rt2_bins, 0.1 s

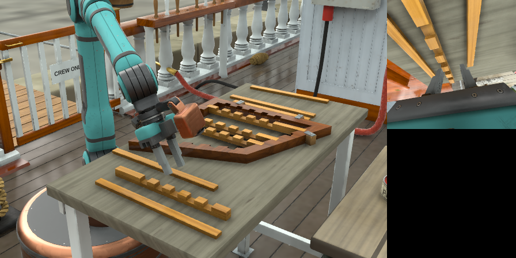R 468 -452 72, 43 -18 -88, 39 92 0, 40. Camera 742 -1417 625, -20 89 -41, 98 22 -1

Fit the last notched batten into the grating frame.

0 128 127 123 128 128 128 161
